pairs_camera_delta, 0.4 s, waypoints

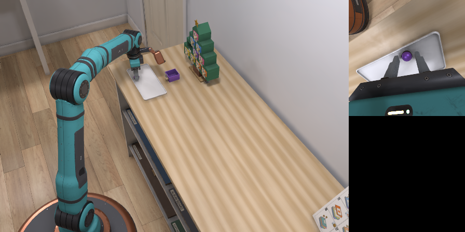R -199 -215 2029, 3 70 72, -20 -70 69, 42. Base. Camera 1322, -3 -70 -71

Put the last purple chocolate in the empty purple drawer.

position x=+0 y=+4 z=+3 rotation rx=-0.1 ry=+0.0 rz=+0.0 | base forward=+0 left=+0 turn_left=+0.0
